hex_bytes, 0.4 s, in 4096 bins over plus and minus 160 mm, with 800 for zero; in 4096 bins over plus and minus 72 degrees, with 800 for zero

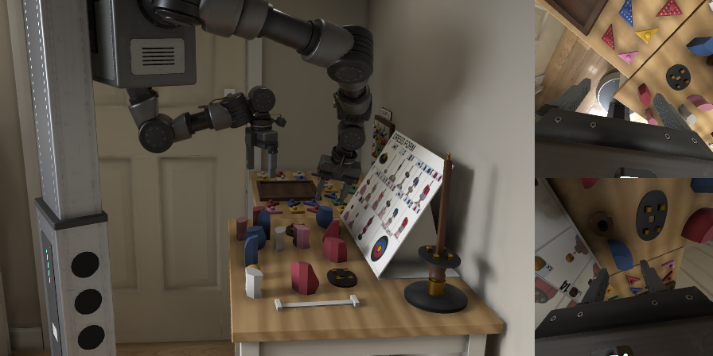R 179 470 1510, -21 94 27, -98 -21 -3, 56. L -15 414 1610, 0 100 0, 53 0 -85, 110. Base. Camera 556, 0 26 96, 100 -1 0

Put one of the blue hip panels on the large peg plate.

8137F09C08008008007E4800800800800800800000800800800
